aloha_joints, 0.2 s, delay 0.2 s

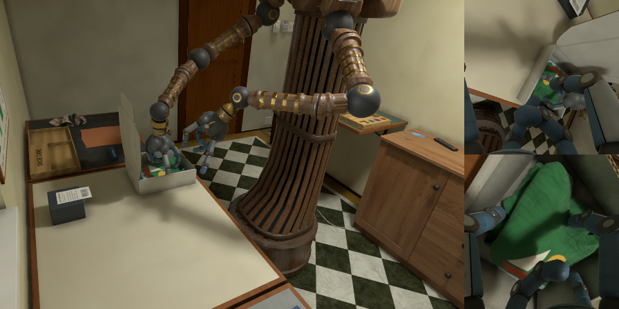R joints 8 59 -90 49 66 -69 -45, 764 -5 802, 0 0 -100, 0 100 0, 166, tips 0 -90 179, 72 0 179, 0 95 179, 26 0 113. L joints 66 67 -109 114 46 -50 -128, 698 198 1000, 50 -34 -80, 84 -3 54, 29, tips 0 32 177, 146 0 157, 0 -17 179, 26 0 113. Torso joints 504. Base. Camera 1174 1208 1568, -49 -74 -47, -86 51 9
[1.160, 1.162, -1.895, 1.993, 0.799, -0.865, -2.237, 0.15, 0.000, 0.032, 0.177, 0.146, 0.000, 0.157, 0.000, -0.017, 0.179, 0.026, 0.000, 0.113, 0.136, 1.024, -1.578, 0.847, 1.146, -1.207, -0.780, 0.85, 0.000, -0.090, 0.179, 0.072, 0.000, 0.179, 0.000, 0.095, 0.179, 0.026, 0.000, 0.113, 0.504, 0.000, 0.000, 0.000]

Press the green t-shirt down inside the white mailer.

[1.160, 1.162, -1.895, 1.993, 0.799, -0.865, -2.237, 0.15, 0.000, 0.032, 0.177, 0.145, 0.000, 0.157, 0.000, -0.017, 0.178, 0.025, 0.000, 0.113, 0.120, 1.013, -1.572, 0.813, 1.146, -1.191, -0.796, 0.85, 0.000, -0.091, 0.179, 0.073, 0.000, 0.179, 0.000, 0.095, 0.179, 0.025, 0.000, 0.113, 0.504, 0.000, 0.000, 0.000]
